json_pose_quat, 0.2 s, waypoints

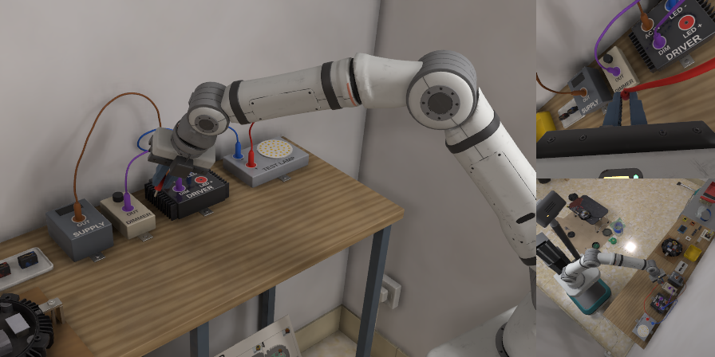R 624 464 135, 50 20 -84, -30 -88 -38, 11. Camera -402 916 850, 70 -47 -54, -54 -84 4
{"arm": {"position": [0.624, 0.464, 0.135], "rotation": [0.154, -0.940, 0.195, -0.234], "gripper": 0.011}}

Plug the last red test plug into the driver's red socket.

{"arm": {"position": [0.668, 0.362, 0.127], "rotation": [0.004, -0.953, 0.038, -0.299], "gripper": 0.000}}
